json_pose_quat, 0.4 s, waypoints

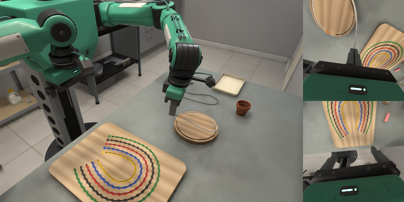R 457 -269 232, 0 0 -100, 0 -100 0, 110. L 670 -65 141, -10 -1 -100, 15 -99 -1, 1. Base. Camera 859 -543 563, -40 70 -60, 87 50 0
{"right": {"position": [0.457, -0.269, 0.232], "rotation": [0.001, -1.000, 0.000, 0.001], "gripper": 0.110}, "left": {"position": [0.670, -0.065, 0.141], "rotation": [0.000, 0.996, 0.076, -0.049], "gripper": 0.001}, "base": [0.000, 0.000, 0.000]}

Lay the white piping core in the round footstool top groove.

{"right": {"position": [0.457, -0.270, 0.232], "rotation": [0.000, -1.000, 0.000, 0.000]}, "left": {"position": [0.651, -0.031, 0.095], "rotation": [-0.022, 0.980, -0.151, -0.126], "gripper": 0.000}}
